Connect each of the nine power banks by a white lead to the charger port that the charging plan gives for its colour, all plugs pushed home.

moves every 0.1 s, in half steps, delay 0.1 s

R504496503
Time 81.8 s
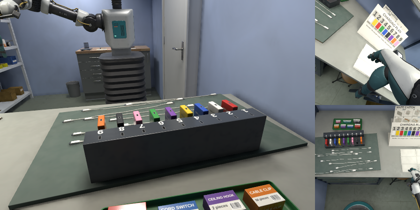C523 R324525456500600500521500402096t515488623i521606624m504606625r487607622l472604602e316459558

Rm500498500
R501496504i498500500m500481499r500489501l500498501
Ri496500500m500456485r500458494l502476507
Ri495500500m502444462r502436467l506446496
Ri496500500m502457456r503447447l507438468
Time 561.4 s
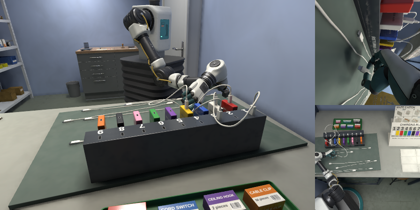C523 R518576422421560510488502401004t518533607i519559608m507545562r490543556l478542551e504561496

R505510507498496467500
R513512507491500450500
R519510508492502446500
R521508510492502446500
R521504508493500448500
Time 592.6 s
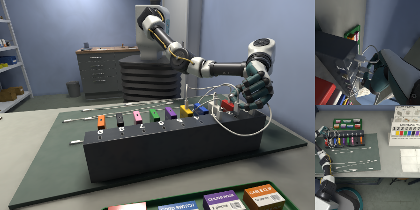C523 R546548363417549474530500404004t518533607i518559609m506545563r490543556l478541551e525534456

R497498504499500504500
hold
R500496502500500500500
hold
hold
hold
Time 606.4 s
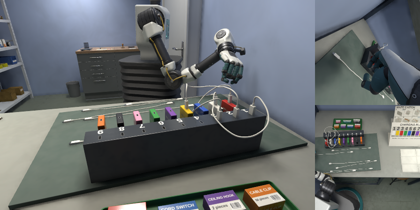C523 R568556436473593475527483405008t517531606i518564608m506543574r490540566l479539560e518565495

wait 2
R500496502
hold
R502496502
R503496505 B498499500
R505496505 B496498500
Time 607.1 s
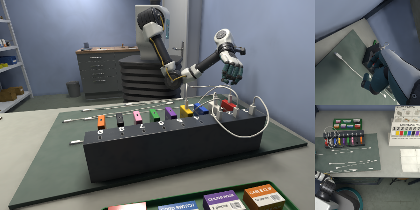C523 R569556436473593476527483405008t517531606i518564608m506543574r490540566l479539560e518564495

R507496503 B495498500
R511496504 B494497500
R515496507 B493497500
R519496506 B492496500
R521498506 B490496500
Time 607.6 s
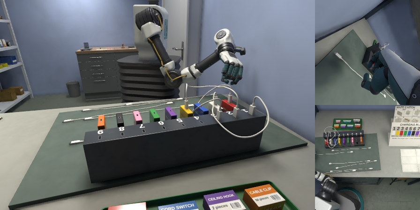C523 R568556436473593476527483405008t517531606i518564608m506543574r490540566l479539560e518563496

R523496506 B489495500
R523496508 B488495500
R527496507 B487494500
R529498507 B487494500
R531496508 B486494500
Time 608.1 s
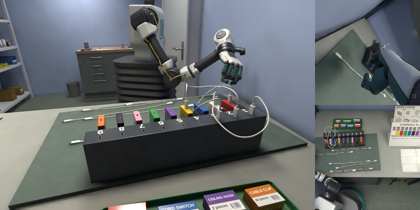C523 R568556436473593476527483405008t517531606i518564608m506543574r490540566l479539560e516561497

R531496508 B486494500
R531496510 B485493500
R531496510 B485493500
R533496508 B485493500
R533496508 B485493500
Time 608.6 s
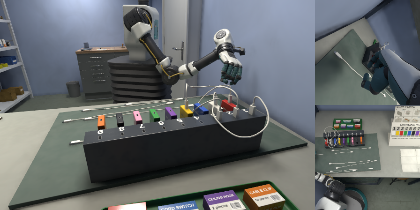C523 R568556436473593476527483405008t517531606i518564608m506543574r490540566l479539560e513558498

R533496508 B485493500
R531498510 B485494501
R529496507 B486494501
R529496509 B487494500
R527496507 B488494499
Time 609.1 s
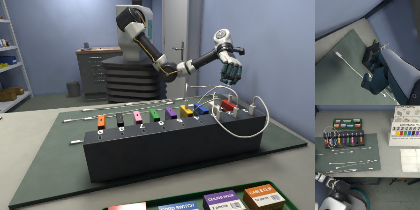C523 R567556437473593476527483405008t517531606i518564608m506543574r490540566l479539560e510554499

R527498507 B488495500
R523496506 B489495500
R523494508 B489495500
R519496506 B491496500
R515496505 B492497500
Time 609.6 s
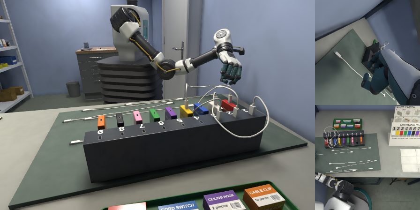C523 R567556436473593476527483405008t517531606i518564608m506543574r490540566l479539560e508550499

R513496505 B494497500
R511498506 B495497500
R507498503 B496498500
R504496503
hold
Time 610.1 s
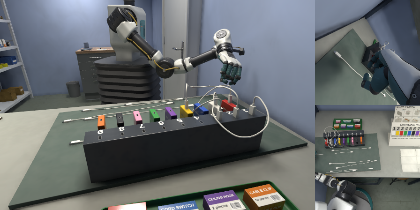C523 R567557436473593476527483405008t517531606i518564608m506543574r490540566l479539560e507549498

R501496504
hold
hold
hold
R513506494503500494500
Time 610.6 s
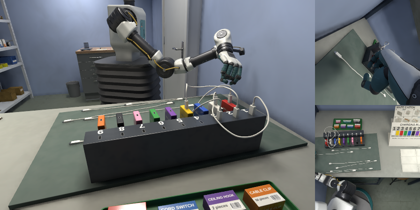C523 R568556436473593476527483405008t517531606i518564608m506543574r490540566l479539560e507549499

R532518484508500487500
R548532472516502479500
R555540466521504473500
R553540465524506472500
R544534470521508473500
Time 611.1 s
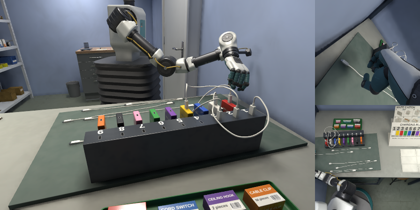C523 R578564431487598488523491403008t517531606i518564608m506543574r490540566l479539560e510544491

R532524480518508479500
R521516488513508484500
R509506494508504491500
hold
hold
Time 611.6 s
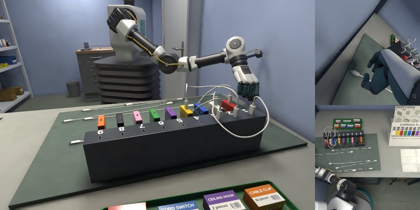C523 R585570426500600500517500402008t517531606i518564608m506543574r490540566l479539560e511541487

hold
R500514502498498500500
R502532502498496500500
R501550504500494500500
R501550504500494500500
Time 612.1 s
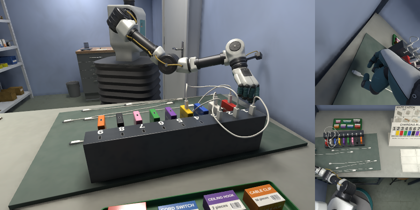C523 R586574426500600500519500402008t517531606i518564608m506543574r490540566l479539560e510542487

R499544504498496500500
R499526504
R500514502
R500510502
R498508502
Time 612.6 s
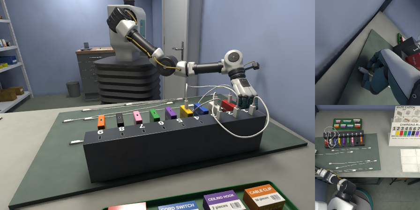C523 R586583427500600499521499402008t517531606i518564608m506543574r490540566l479539560e509544488

R498504502
hold
hold
hold
Rt500505500i500494499
hold
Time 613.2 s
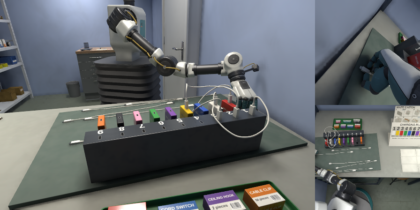C523 R586585427500600499521499402007t517531606i518563608m506543574r490540566l479539560e508544488

hold
Ri500495500
Rt500498499i500498499r500500499
Rt501501498i501496498m500500498r500500497l500500498
R499498504t501505497i501494496m500500497l500500497
Rm500500497r500500497l501500497
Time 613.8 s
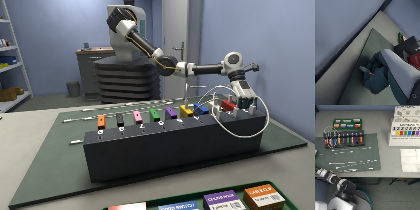C523 R586585426500600499521499402002t518533605i519557607m507543573r490540565l479539559e508544488

Rt500508497i501493497m500500497r500500497l501501497
Rm500500497r500500497
Rm500500497r500500497l500500498
Rm500500497r500500497l500500498
hold
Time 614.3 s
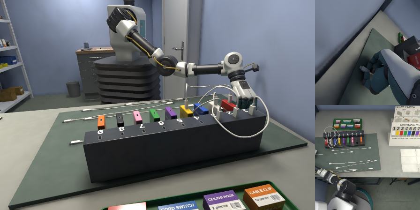C523 R586585427500600499521499402001t518535606i518557608m507543568r490540560l479540554e508544488

Rt501507497m500500497r500501497l500501498
hold
Rm500500497l500501498
hold
R498494502m500501498r499501499l500501499
R498490502
R498484502
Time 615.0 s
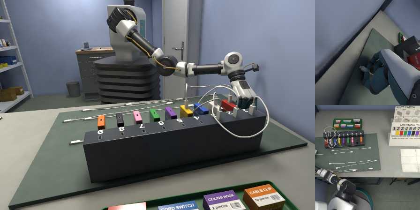C523 R586584427500600499521499402001t518534606i518557608m507544563r490541557l478541551e508544488

R498480502m500501499r500502499
R500482502
R500488502
hold
hold
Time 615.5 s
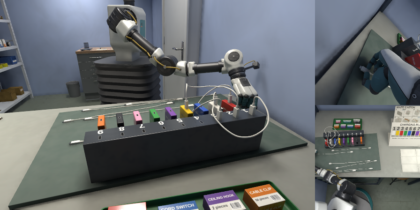C523 R586582427500600499521499402002t518534606i518557608m507545562r490543556l478542551e509544487

R490482508500498502500
R477472514499496504500
R454480526497492506500
R434496538495488507500
R416504545494488509500
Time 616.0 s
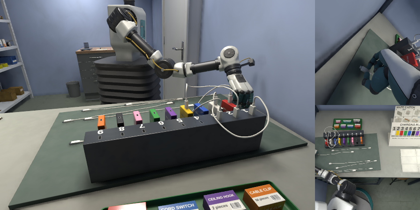C523 R578579431497600497526498404002t518534606i518557608m507545562r490543556l478542551e502551490

R408502546496488511500
R404498545496490511500
R404496543498490510500
R405494541499492508500
R405494539500494508500
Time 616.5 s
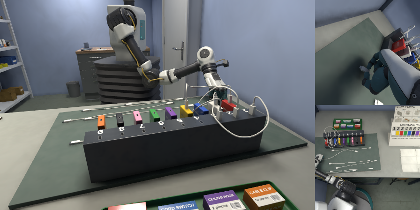C523 R554579442490599494535498406002t518534606i518557608m507545562r490543556l478542551e485565499

R414502535500494508500
R432510528501494506500
R460516517
R484516507
R498512502
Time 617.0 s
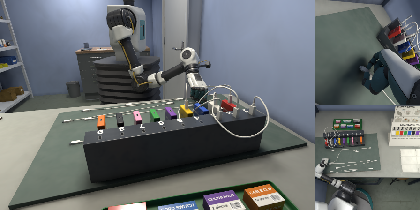C523 R540582447486599494539499408002t518534606i518557608m507545562r490543556l478542551e473570504

R500508502
R500502502
R500500502
hold
hold
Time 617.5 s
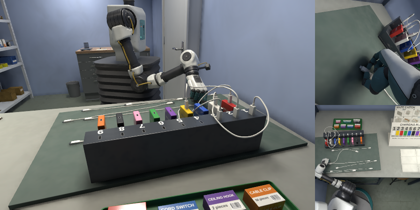C523 R540584447486599494539500408002t518534606i518557608m507545562r490543556l478542551e472570504

hold
hold
R500498500t500507497i502492496
hold
hold
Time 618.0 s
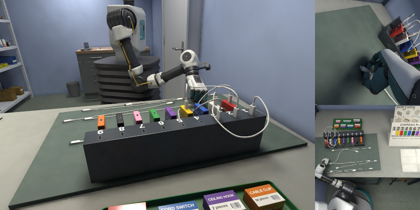C523 R540584447486599494539500408002t518534606i519557608m507545562r490543556l478542551e472570503

hold
hold
hold
hold
hold
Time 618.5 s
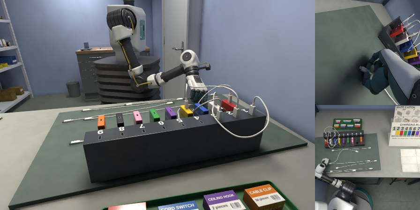C523 R540584447486599494539500408001t518534606i520557608m507545562r490543556l478542551e472570503

hold
hold
hold
hold
hold
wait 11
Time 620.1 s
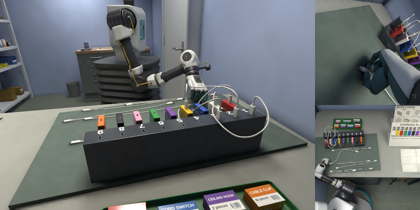C523 R540584447486599494539500408001t517534606i520557608m507545562r490543556l478542551e472570503

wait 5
Rt502507497
hold
hold
hold
R499496504
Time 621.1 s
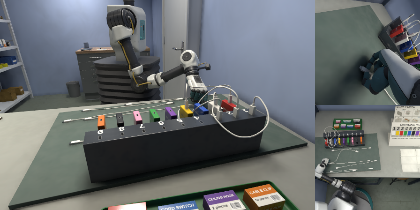C523 R540584447486599494539500408002t518534606i520557608m507545562r490543556l478542551e472570503

R497492504500502500500
R497492507500512500500
R497494507498520500500
R497500507498516500500
R497502504500508500500
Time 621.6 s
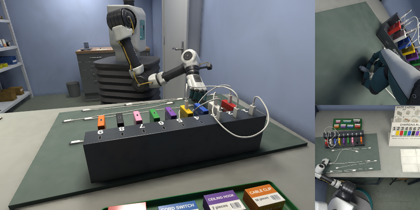C523 R540583448486599494530499405002t519534606i520557608m507545562r490543556l478542551e474570505

hold
hold
hold
Rt500504499i500496498
Rt499500500i500499500
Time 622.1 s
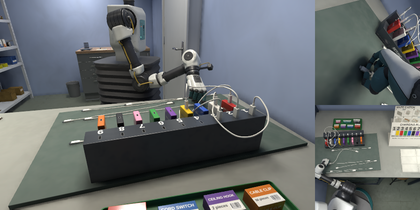C523 R539584448485599495529500404002t518534606i520557608m507545562r490543556l478542551e474570505

Rt500498500i500502500
Rt500495501i500505500
Rt500495500
R500498502
Rt500500499i499503500m500499505r500498504l500499501
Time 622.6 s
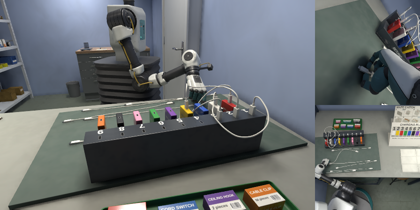C523 R539584448485599495529500404009t518529606i519562608m507545562r490543556l478542551e474570505

Rm500498507r500499503l501498505
Rm500499508r500498507l500499504
Ri499500500m500500506r500500504l500499503
Rt499501501m500500505r500500504l500500502
Rr500500502
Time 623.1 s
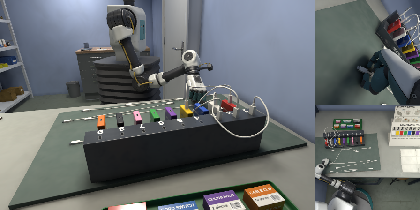C523 R539584448485599495529500404008t518530606i518563608m507544572r490541563l478540556e474570505

Rr500500502l500500502
hold
Rr500500502l500500502
R500486502r500499501
R498474502500498498500r500499501
R498464502501494492500l501500501
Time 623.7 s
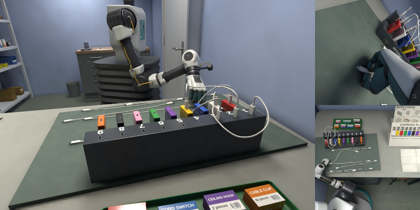C523 R539583448485599495529500404007t517531607i518563608m507543574r490541565l478540558e475569505

R498462502505492487500
R498464502507490485500
R498470502507488485500l500499501
R499476504505490487500
R499482506502494490500
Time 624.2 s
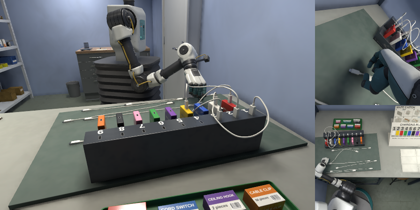C523 R540575448497600499537500407007t517531607i518563608m507543574r490540566l479539560e472570501

R499488506501496496500m500500501
hold
hold
hold
hold
